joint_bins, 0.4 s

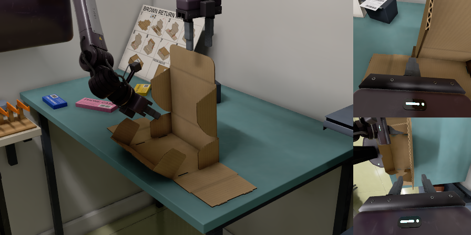R joints 114 14 -116 93 -69 22 76, 490 -41 321, 0 0 -100, 100 3 0, 50. L joints 73 25 -143 105 11 -73 127, 440 112 80, 77 2 -64, 3 -100 0, 0. Torso joints 857. Base. Camera -221 -1006 635, 50 77 -40, 83 -56 -2

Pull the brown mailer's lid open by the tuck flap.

110 126 121 123 138 112 131 24 127 128 128 127 128 129 128 3 128 128 128 128
